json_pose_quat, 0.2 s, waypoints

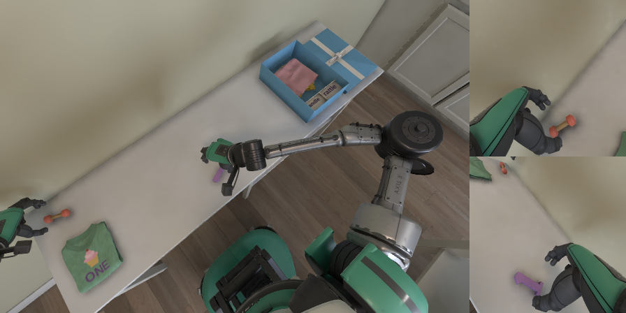R 471 -176 88, 0 0 -100, 93 36 0, 69, tips 15 5 125, 24 89 126, 6 88 125, -10 40 66, -21 39 60. L 688 347 82, 13 -6 -99, -93 34 -14, 63, tips 15 -8 125, 23 -88 126, 6 -85 125, -10 -40 66, -22 -39 59. Base. Camera 276 -77 759, 26 -22 -94, -64 -77 1
{"right": {"position": [0.471, -0.176, 0.088], "rotation": [0.001, 0.565, 0.825, 0.000], "gripper": 0.069, "thumb": [0.015, 0.005, 0.125], "index": [0.024, 0.089, 0.126], "middle": [0.006, 0.088, 0.125], "ring": [-0.010, 0.040, 0.066], "little": [-0.021, 0.039, 0.060]}, "left": {"position": [0.688, 0.347, 0.082], "rotation": [0.036, -0.571, 0.818, -0.062], "gripper": 0.063, "thumb": [0.015, -0.008, 0.125], "index": [0.023, -0.088, 0.126], "middle": [0.006, -0.085, 0.125], "ring": [-0.010, -0.040, 0.066], "little": [-0.022, -0.039, 0.059]}, "base": [0.000, 0.000, 0.000]}

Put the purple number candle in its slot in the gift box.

{"right": {"position": [0.470, -0.174, 0.079], "gripper": 0.062, "thumb": [0.015, 0.008, 0.125], "index": [0.024, 0.085, 0.126], "middle": [0.006, 0.083, 0.125], "ring": [-0.009, 0.040, 0.066], "little": [-0.021, 0.039, 0.061]}, "left": {"position": [0.692, 0.347, 0.074], "rotation": [0.037, -0.571, 0.818, -0.060], "gripper": 0.056, "thumb": [0.015, -0.012, 0.125], "index": [0.023, -0.085, 0.126], "middle": [0.006, -0.081, 0.125], "little": [-0.021, -0.039, 0.060]}}
